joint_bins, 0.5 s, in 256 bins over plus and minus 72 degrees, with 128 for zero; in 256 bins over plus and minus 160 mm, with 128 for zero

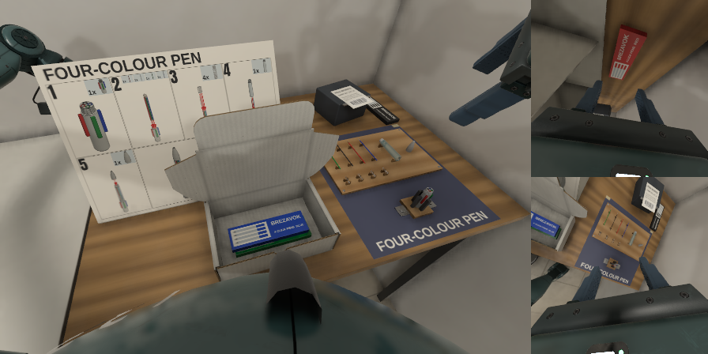R joints 112 59 -71 128 94 -102 5, 389 -219 1060, 50 0 -87, 78 -44 45, 68. L joints 77 55 -70 56 114 -79 110, 587 381 861, 24 -56 -79, 92 39 0, 59. Torso joints 276. Base. Camera 107 6 1201, 66 5 -75, 8 -100 0

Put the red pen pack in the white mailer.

128 128 128 127 128 128 128 157 125 128 129 124 129 128 122 137 128 128 128 128
